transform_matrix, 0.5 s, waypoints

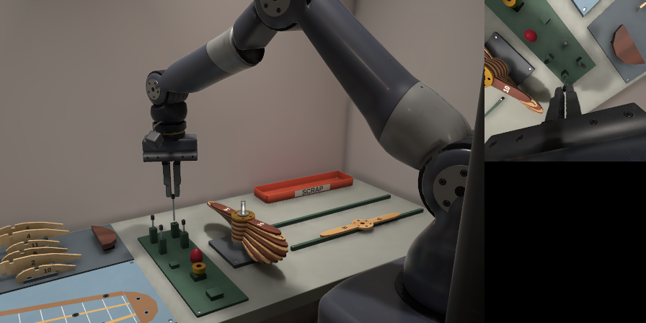R 604 209 116, 0 0 -100, 42 91 0, 6. Base. Camera -277 539 476, 83 -47 -30, -50 -87 0
matrix: -0.907 0.421 0.003 0.604 0.421 0.907 0.001 0.209 -0.003 0.002 -1.000 0.116; gripper: 0.006
base: 0.000 0.000 0.000

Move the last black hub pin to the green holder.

matrix: -0.902 0.433 -0.001 0.604 0.433 0.902 0.005 0.209 0.003 0.004 -1.000 0.106; gripper: 0.007
base: 0.001 -0.001 0.000
